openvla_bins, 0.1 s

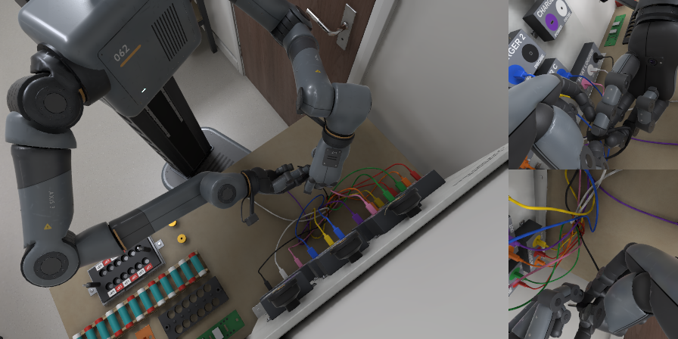R 129 6 747, 91 -40 -12, 22 22 95, 2, tips 15 36 124, 24 54 126, 6 55 125, -13 42 57. L 146 12 748, 0 22 98, 18 -96 21, 13, tips 18 -25 107, 26 -66 109, 6 -44 72, -13 -40 65. Base. Camera 911, -8 -33 -94

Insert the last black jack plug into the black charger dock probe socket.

128 128 128 128 128 128 0 128 128 128 128 128 128 128 128 128 128 128 128 128 127 124 128 128 128 32 128 128 128 128 128 128 128 128 128 128 128 129 128 128 128
